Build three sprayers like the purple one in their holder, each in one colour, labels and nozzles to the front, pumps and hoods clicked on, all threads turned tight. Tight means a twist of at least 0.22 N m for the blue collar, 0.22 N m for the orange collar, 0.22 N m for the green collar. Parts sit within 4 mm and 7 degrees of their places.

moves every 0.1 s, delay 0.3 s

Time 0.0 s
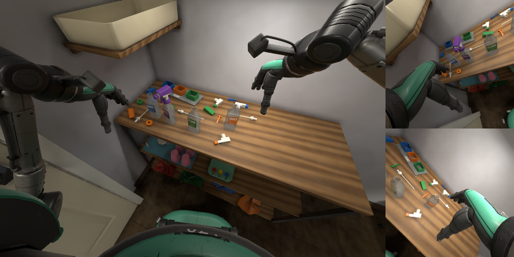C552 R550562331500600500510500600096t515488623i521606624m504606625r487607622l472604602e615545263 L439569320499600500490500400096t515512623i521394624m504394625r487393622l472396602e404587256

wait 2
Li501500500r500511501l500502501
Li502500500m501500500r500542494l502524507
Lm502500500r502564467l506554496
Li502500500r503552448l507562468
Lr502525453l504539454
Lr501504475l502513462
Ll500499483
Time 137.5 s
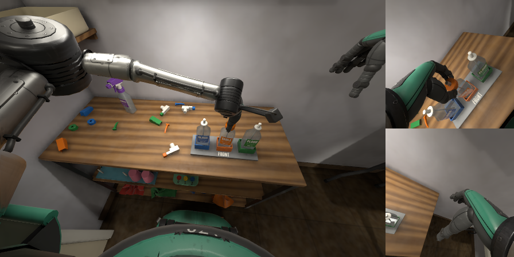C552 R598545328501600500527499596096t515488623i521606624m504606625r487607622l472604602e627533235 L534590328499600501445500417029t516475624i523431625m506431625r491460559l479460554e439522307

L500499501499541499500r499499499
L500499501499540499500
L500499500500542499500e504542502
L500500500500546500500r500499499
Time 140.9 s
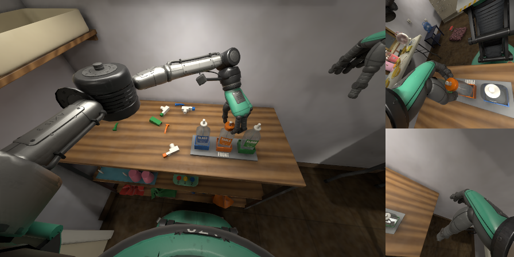C552 R598545328501600500527499596096t515488623i521606624m504606625r487607622l472604602e627533235 L534591328499600501437499578040t515481625i524426625m506426625r490460563l479461557e448538307

L500499499500453499500e472467497
L500499499500456499500
L499500499500459499500
L500499499500461499500e500478498
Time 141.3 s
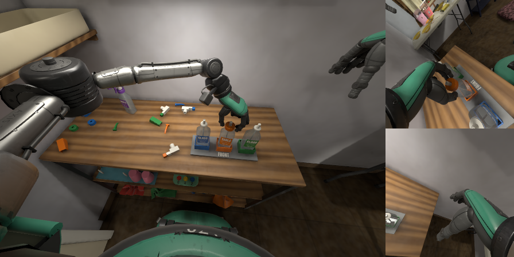C552 R598546328500600500527499596096t515488623i521606624m504606625r487607622l472604602e627533235 L534591328499600501401499517040t515481625i524426625m506426625r490460565l479461559e432530306

L500500499500460500500e500500500
L501500500500458500500e506519503
L501499501500454500500
L500500501500450500500
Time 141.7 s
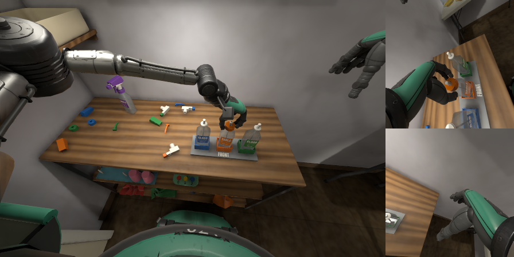C552 R598545328501600500527499596096t515488623i521606624m504606625r487607622l472604602e627533235 L534591328499600501408500460040t515481625i524426625m506426625r490460566l479461559e431522305

L501499501501447500500e536502503
L501500500501446500500
L501499500501447501500e547504500
L500501499500447501500t500499500i500501500m500501500e550503497
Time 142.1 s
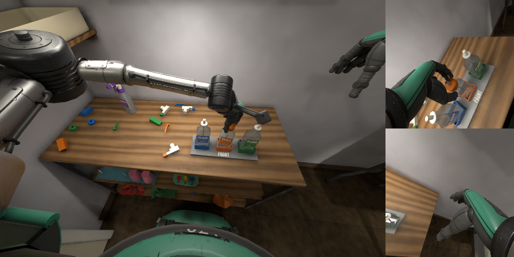C552 R598545328501600500527499596096t515488623i521606624m504606625r487607622l472604602e627532235 L534590328500600500452500412040t515481625i524426625m506426625r490460566l479461559e439526307

L499500500500459501500t500494500i500505500m500505500
L500498500500479501500
Lt500495500i500505500m500505500
Lt500501500i500506500m500501500
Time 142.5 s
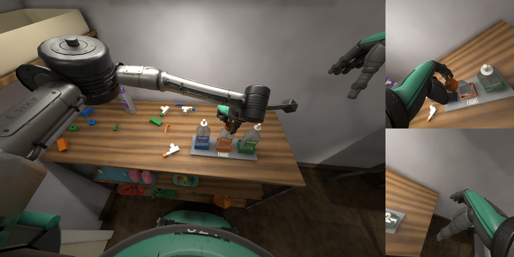C552 R598546328501600500527500596096t515488623i521606624m504606625r487607622l472604602e627533235 L534591328501600501523501403039t515480625i524426625m506426625r490460566l479461559e456528306

L499500500t500498499i500501499m500502499
Lt501491498i499503499m500504498r500500499l500500499
Lt502483497i499504499m500506498r500500497l501500497
Lt501487497
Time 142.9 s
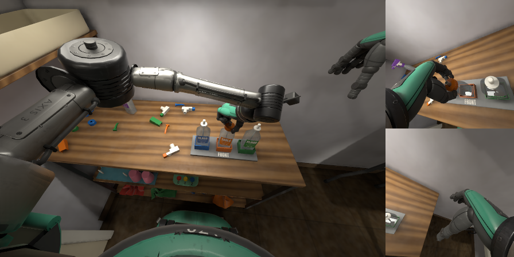C552 R598546328501600500527499596096t515488623i521606624m504606625r487607622l472604602e627533235 L534591328500600501532501405032t515478625i524432626m506430626r490460566l479461559e458528306

L500499500500513500500r500500497e489494502
L500500500500533500500i499506498r500500497l501499497
L499500500499547500500e457491504
L498500499499552500500t500487497m500507498r500500497
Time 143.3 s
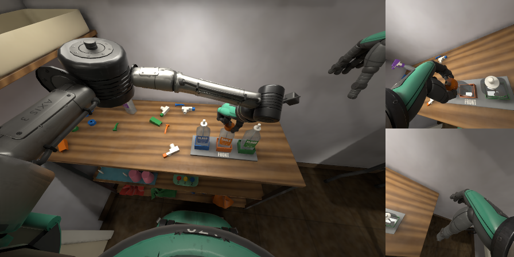C552 R598546328501600500527499596096t515488623i521606624m504606625r487607622l472604602e627533235 L534591328500600501532501405029t515475624i524431626m506430625r490460563l479461557e458529306

L499500499500553500500t500485497i499506499r500500497l500500498e455496499
L500500499500553499500t500484497i499507499m500507498l500500498
L500500500499551499500t499484496r500499498e468498496
L499500500499547499500l500499499
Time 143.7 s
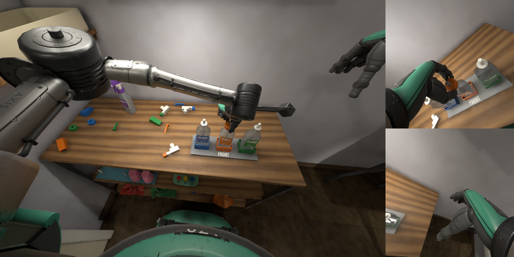C552 R598545328501600500527499596096t515488623i521606624m504606625r487607622l472604602e627533235 L534590328499600501468500405029t516476624i524431625m506431625r490460560l479460554e440525307

L499500501500543499500r499499499l500499499e488494497
L500500501500541499500
L500499501500540499500m500508497r499499499l500499499
L501500500499541500500e504533502
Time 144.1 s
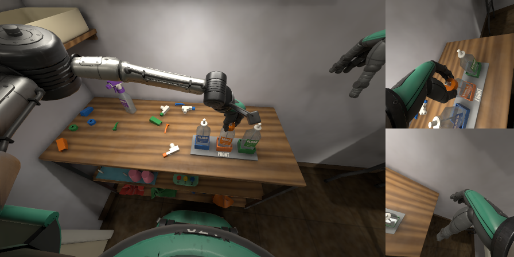C552 R598545328501600500527499596096t515488623i521606624m504606625r487607622l472604602e627533235 L534591328499600501415500448029t516475624i524431625m506431625r491459558l479460552e430523305

L500500500499544500500e512543502
L500500500499548500500t499485496r500499499
L500500500500551500500
L501500500500552500500
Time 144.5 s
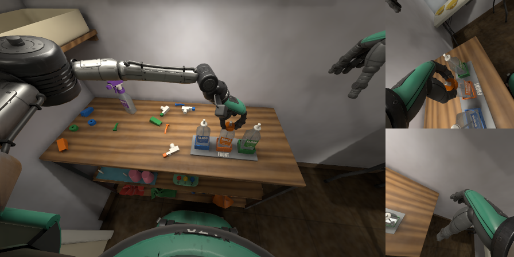C552 R598545328501600500527499596096t515488623i521606624m504606625r487607622l472604602e627533235 L534591328499600501400499502029t516475624i524431625m507431625r490458557l478459551e432534306

L501500500500553500500
L500500500500553500500e560496496
L500500500500553500500e564488491
L500499500500547501500
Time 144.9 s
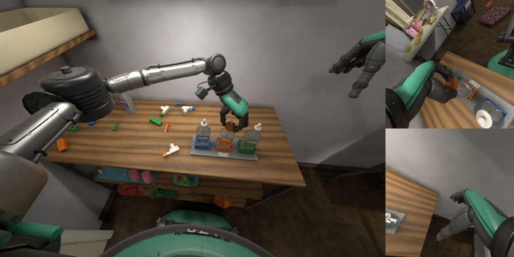C552 R598545328501600500527499596096t515488623i521606624m504606625r487607622l472604602e627533235 L534591328500600501426500567029t516475624i524431625m507431625r490458556l478458551e449541306

L500499499500529501500
hold
L499499500
Lt497484496i500507498m500506498r500499499
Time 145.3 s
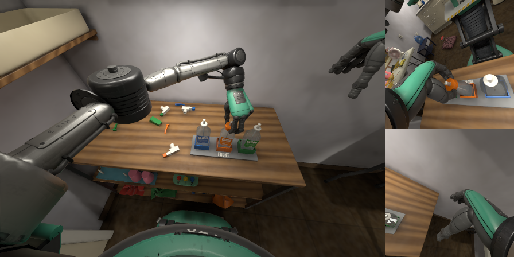C552 R598546328501600500527499596096t515488623i521606624m504606625r487607622l472604602e627533235 L534591328501600499484501599029t516475624i524431625m507431625r490458556l478458551e470538303

hold
Lt498490498i500505499m500504499
Lt499498500i499501500m500501500r500501500
Lt500501500i499499500m500499500
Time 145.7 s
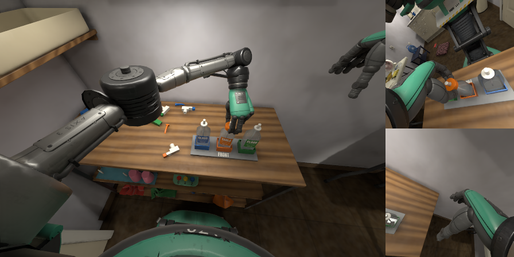C552 R598545328501600500527499596096t515488623i521606624m504606625r487607622l472604602e628533235 L534591328501600499488501599029t517475624i524431625m506431625r490458556l478458551e471538302

Lt500501500i499498500m500499500
Lt500502500i500498500m500498500
Lt500502500i500497500m500497500
Lt500504500i500496500m500496500
Lm500498500r500500501l500500501
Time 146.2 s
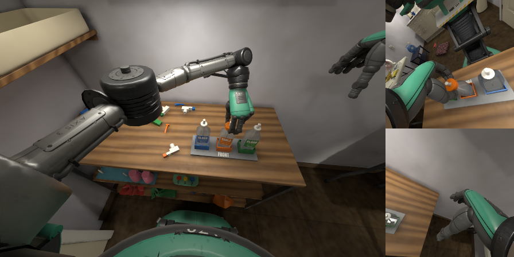C552 R598545328501600500527499596096t515488623i521606624m504606625r487607622l472604602e627533235 L534591328500600500488500599033t517478625i523430625m506429625r490458556l478458551e471538302

Lt499502500m500499500r500502503l500500503
Lr500501506l500501503
L500500500500494500500r500501504l501502505
L500500500501476500500t499499500l500501503
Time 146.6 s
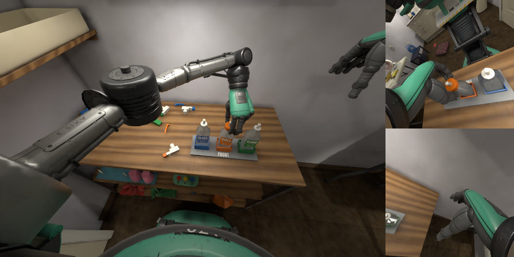C552 R598545328501600500527499596096t515488623i521606624m504606625r487607622l472604602e627533235 L534591328500600500488500599040t517481625i523426625m506426625r490458556l478459551e471538302

L499500500501458500500r500500502l500500503e446503514
L498500501500449500500m500499500l500500502
L498499500499454499500t499495500i500504500m500504500r500500505l501501503
L499499499499472499500t500494500i500505500m500505500
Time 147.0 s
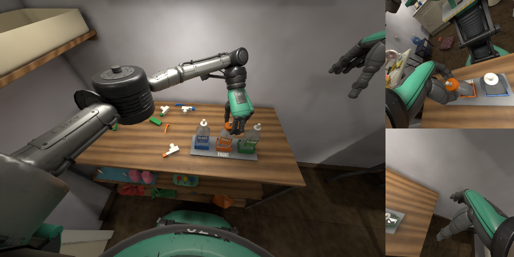C552 R598546328500600500527499596096t515488623i521606624m504606625r487607622l472604602e627533235 L534591328500600501459499591040t516481625i523426625m506426625r490460561l478460556e459539305

Lt500494500i500505500m500505500
L501500499500498499500t500494500i500505500m500505500
Lt500498500i500501500m500501500
Lt501488497i500505499m500505498r500500498l500500499
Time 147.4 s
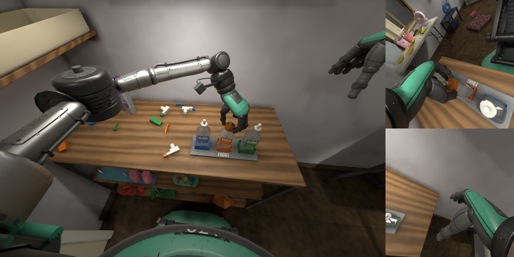C552 R598546328501600500527499596096t515488623i521606624m504606625r487607622l472604602e628533235 L534591328500600500425500566032t515477625i523430626m506430626r490460566l479461559e446540307

Lt502478493i499509497m499509496r500500497l500500497
Lt502473491i499513496m499513495l501500497
L500499500500503500500r500500497
L500499500500512500500i498514496m500514495r500500497l501499498e514496501
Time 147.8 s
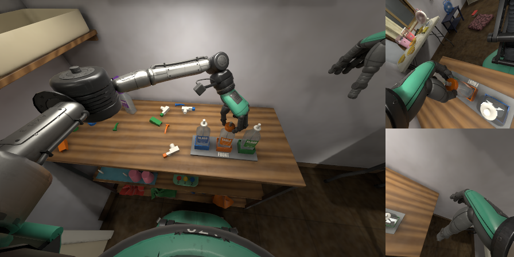C552 R598546328501600500527499596096t515488623i521606624m504606625r487607622l472604602e627533235 L534591328501600500425500566029t515474625i524431626m506430625r490460565l479461558e445540307

L501499500500521500500l500500498
L501500500500526500500r500500497l500500498
L500500499500527500500m500512495r500500497l500500498
L500500499500526501500
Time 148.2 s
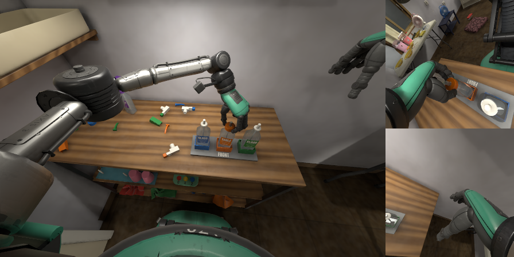C552 R598545328501600500527499596096t515488623i521606624m504606625r487607622l472604602e627533235 L534591328501600500435500576028t517474624i523431625m506432625r490460561l479460555e450539307

L500499499500526501500t495474491m500510496r500499497l500499498
L500499499500526500500
L499499499500524500500t491474491m501509497
L499499499501515500500t490474491r499499499l500499499
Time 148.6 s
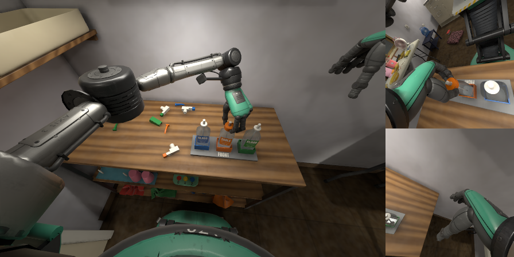C552 R598545328501600500527499596096t515488623i521606624m504606625r487607622l472604602e627533235 L534591328500600500467500594027t522474624i523431625m505434624r490460558l479460553e463539305

hold
Lt488475491m501510496r499499499l500499499
hold
Lt493484496i500508498m501507498
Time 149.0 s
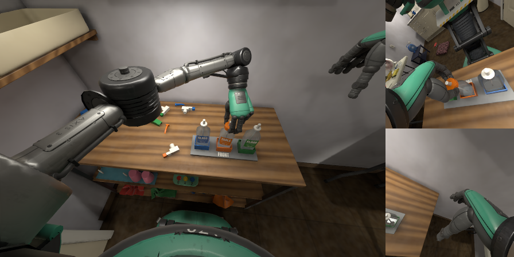C552 R598545328501600500527499596096t515488623i521606624m504606625r487607622l472604602e627533235 L534591328501600500488500599026t523474624i523432625m505433625r490458557l478459552e470538303

Lt498496500i500502500m500502500
Lt500501500i500499500m500499500
Lt500501500i499498500
Lt499502500i500498500m500498500
Lt499502500i500498500m500498500
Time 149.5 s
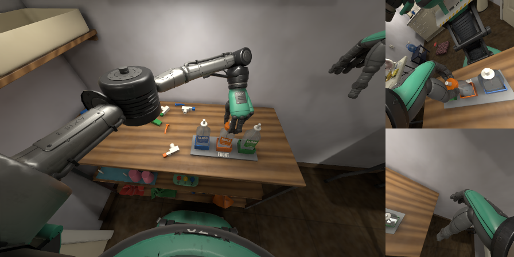C552 R598545328501600500527499596096t515488623i521606624m504606625r487607622l472604602e627533235 L534591328501600500488500599028t524475625i523431625m505432625r490458556l478458551e470538303

Lt497506500i500496500m500495500r500500502l500501502
Lt494505500i500496500r500501504l501502503
Lt494503500i500498500m501497500l501502505
Lt495501500r500501506l500501503
Lt497500500i501500500l500500502
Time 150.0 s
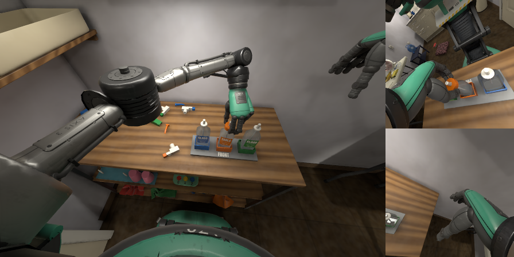C552 R598546328501600500527499596096t515488623i521606624m504606625r487607622l472604602e627533235 L534591328501600500488500599034t523478625i523428625m505429625r490458556l478459551e470538302

Lr500500504l500500502
Lt499500500
Lr500500502l501500502
Lt499500500l501500502
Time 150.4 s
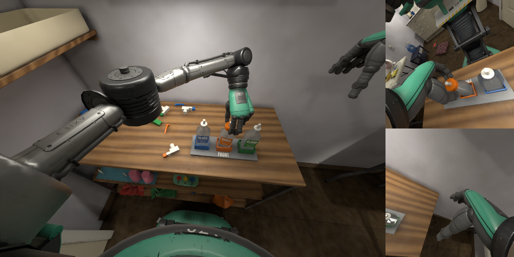C552 R598545328501600500527499596096t515488623i521606624m504606625r487607622l472604602e627533235 L534591328501600500488500599040t516481625i524426625m506426625r490460563l478460556e470538302

L500500500500496500500
L500501500500484500500e481500507
L500502499500473500500l500500501
L499501499500468500500
L499500499499471500500t500495500i500504500m500504500
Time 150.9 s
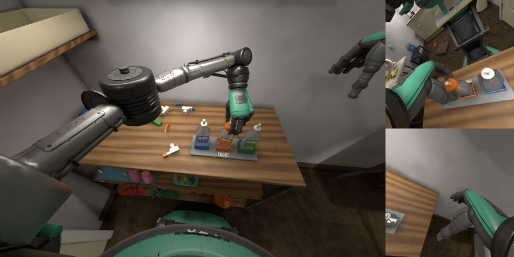C552 R598546328501600500527499596096t515488623i521606624m504606625r487607622l472604602e627533235 L534591328501600500484500599040t515481625i524426625m506426625r490460566l479461559e467538304

L499499500499482499500t500494500i500505500m500505500
Lt500494500m500505500
L500500500500499500500t500495500i500505500m500505500
L500500500t500500499i500505500m500500499
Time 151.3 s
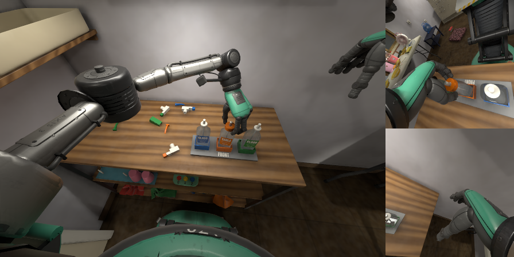C552 R598545328501600500527499596096t515488623i521606624m504606625r487607622l472604602e628533235 L534592328500600500446500584036t515479625i524427625m506428625r490460566l478461560e454540306

Li500505500m500499500
Lt500489497i499503499m500504498l501500499
Lt502477494i498507497m500510497r500500497l501500497
L500500500500503500500t502478495i498507498
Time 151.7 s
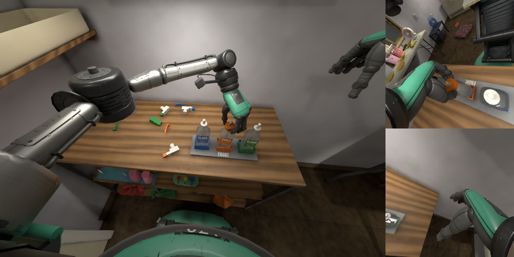C552 R598545328501600500527499596096t515488623i521606624m504606625r487607622l472604602e627533235 L534592328500600500444500583031t515478625i524432626m506430625r490460566l478461560e453540306

L500500500500511500500t502478494i499510497m499511497r500500497e512495498
L500500500500518500500t502478494r500500497l501500498
L501499500500521500500t501477493i499512497m499512496l501499498
L501499499500522500500t499474492i498513497m500512496r500500497l500500498
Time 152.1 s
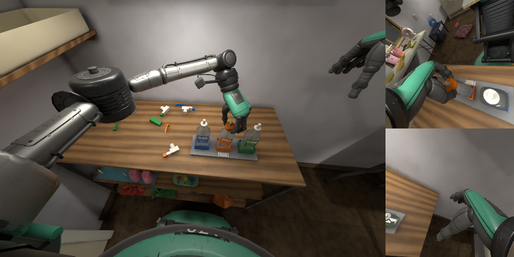C552 R598545328501600500527499596096t515488623i521606624m504606625r487607622l472604602e627533235 L534592328500600500447500585028t516474624i524431625m507430625r490460563l479461557e456539306

L500500499501523500500t498471490i498515496m501513495r500500497l500500498
L499500499501520500500t496469489m501514495l500500498
L500499499500512501500t494470489i498516495m501513495r500499497l500499498
L500499499500505501500t492470489i498515495l500499498
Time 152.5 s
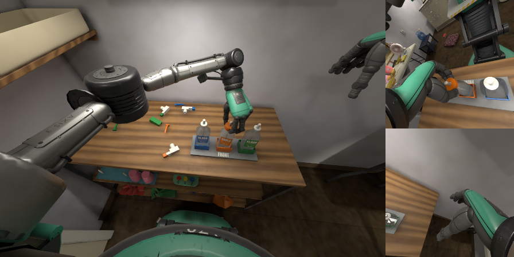C552 R598546328501600500527500596096t515488623i521606624m504606625r487607622l472604602e627533235 L534592328501600500473500596027t521474624i524432625m505432625r490460560l479460555e466538304

Lt490470488
hold
Lt489470488r500499499l500499499
hold
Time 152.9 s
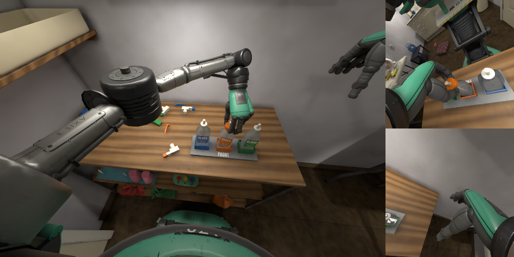C552 R598546328501600500527500596096t515488623i521606624m504606625r487607622l472604602e627533235 L534592328500600500488500599026t523474624i523432625m505433625r490459557l478459552e470538302

Lt488470489i499515496
Lt487470488r500498499
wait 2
Lt493480494i499509497m501509497
Lt498495499i500502499m500502499r500501500
Lt500501500i500499500m500499500
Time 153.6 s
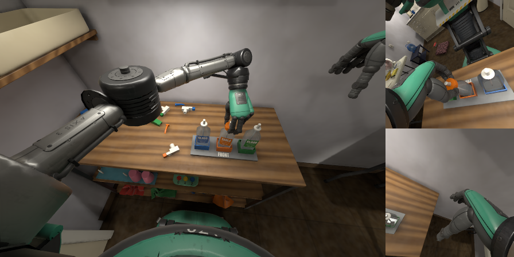C552 R598545328501600500527499596096t515488623i521606624m504606625r487607622l472604602e627533235 L534592328500600500487500599026t521474624i524433625m505432625r490457556l478458551e470538302

Lt500501500i500499500
Lt499502500i500498500m500498500
Lt499502500i500497500m500498500
Lt497507500i500494500m500494500r500501502l500501501
Lt494506499i500496500r500501504l501503503
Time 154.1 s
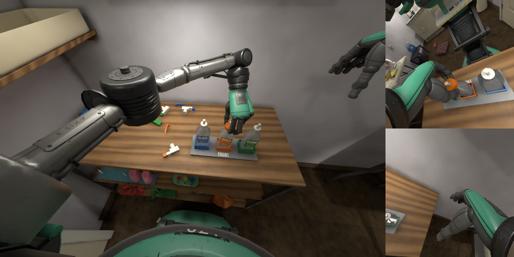C552 R598545328501600500527499596096t515488623i521606624m504606625r487607622l472604602e627533235 L534592328500600500488500599030t523476625i524431625m505431625r490458556l478458551e470538302

Lt494503500m501497500r500503505l501502505
Lr500501506
Lt498499500l500500502
Lt499499500r500499503l500499503
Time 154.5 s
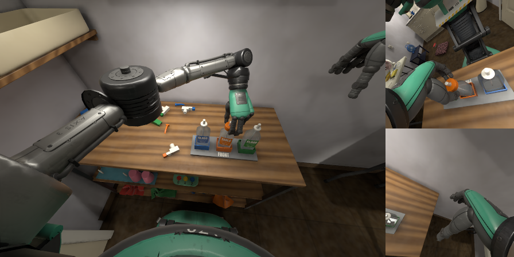C552 R598546328501600500527499596096t515488623i521606624m504606625r487607622l472604602e627533235 L534592328500600500488500599041t518482624i524426625m505425625r491459559l479461554e470538302

Lt499499500r500500502
Lr500500502
Ll500500501
L500495500r499500501
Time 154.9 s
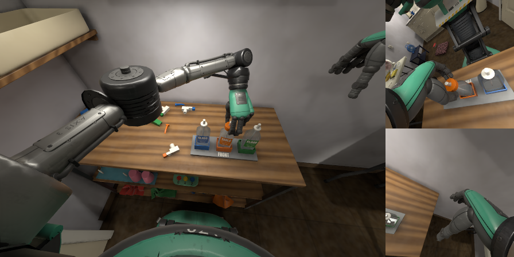C552 R598545328501600500527499596096t515488623i521606624m504606625r487607622l472604602e627533235 L534592328500600500488500599040t516481624i524426625m506425625r491460564l478460558e470538302

L500482500l500501501
L499470500500498500500t499503500i500497500m500497500r500500501
L498468499499494500500e488485504
L495470499498486499500t500504500i500496500m500497500e477487508
L487468498496476499500m500498500e456490511
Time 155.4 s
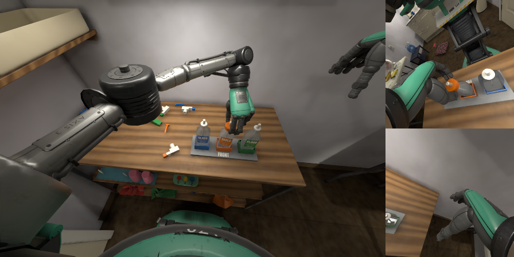C552 R598546328501600500527500596096t515488623i521606624m504606625r487607622l472604602e627533235 L534587328500600500488500599040t515481624i524426625m506425625r490460565l478461559e469535303

L477464497494466499500e435494511
L464466497493459498500e417498506
L453472497493456496500e405500496
L443481498493456495500e398503481
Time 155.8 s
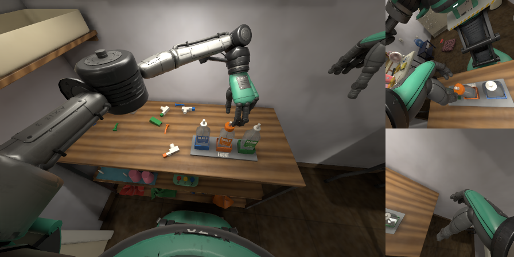C552 R598546328500600500527500596096t515488623i521606624m504606625r487607622l472604602e627533235 L530574327501600497464503593047t515484624i524422625m506422625r490460566l478461559e453531307

L437490500494456494500e401504467
L433498503496456495500e408504454
L431506505497457496500e416503442
L431511506498459496500e430502436
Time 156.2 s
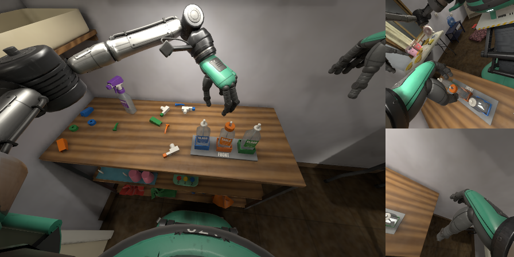C552 R598546328500600500527500596096t515488623i521606624m504606625r487607622l472604602e627533235 L515564326508599492422511562048t515485624i524422625m506421625r490460566l478461559e424531304

L431515508499461497500e443501432
L432518510500463498500e456498433
L433520511500465499500
L434522512500466500500
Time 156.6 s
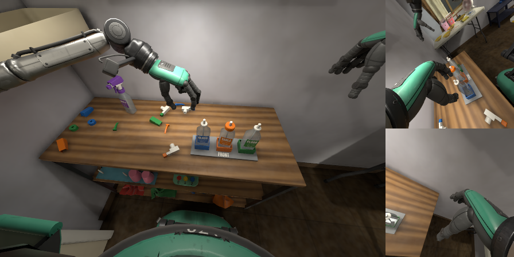C552 R598545328500600500527499596096t515488623i521606624m504606625r487607622l472604602e628532235 L484566328520598498402520499048t515485624i524422625m506421625r490460566l478461559e384532275

L435523514500467500500
L437525515500467500500
L437526515499468501500
L438526516499468502500
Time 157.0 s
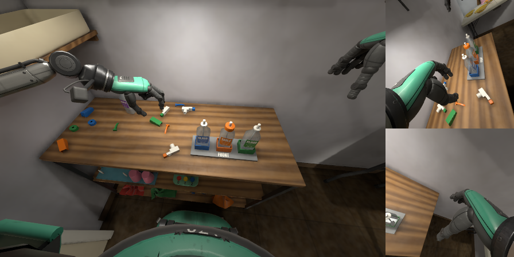C552 R598546328500600500527500596096t515488623i521606624m504606625r487607622l472604602e627533235 L457575333520598509415522452048t515485624i524422625m506421625r490460566l478461559e374531251

L438527517499468502500
L439527519498469502500e498501491
L439527520498469502500e499504498
L439527522497469502500
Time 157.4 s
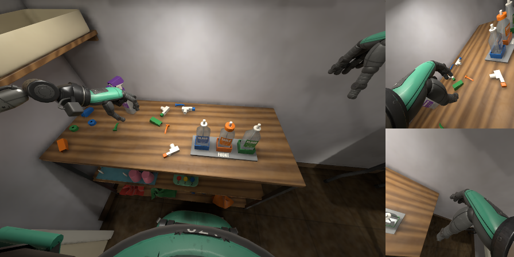C552 R598546328501600500527499596096t515488623i521606624m504606625r487607622l472604602e627533235 L431586340514598516445521419048t515485624i524422625m506421625r490460566l478461559e372529239

L440528522497468502500
L440528523496468502500
L440528524496467501500
L440528525495466501500
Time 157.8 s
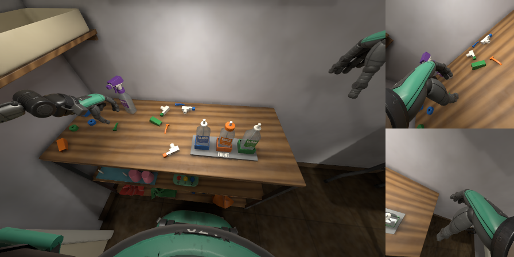C552 R598545328501600500527499596096t515488623i521606624m504606625r487607622l472604602e627533235 L406597348506598517485517403048t515485624i524422625m506421625r490460566l478461559e372530240

L441528526495465501500
L442528528494464500500
L446527527494464499500
L457524523495468499500e521515546
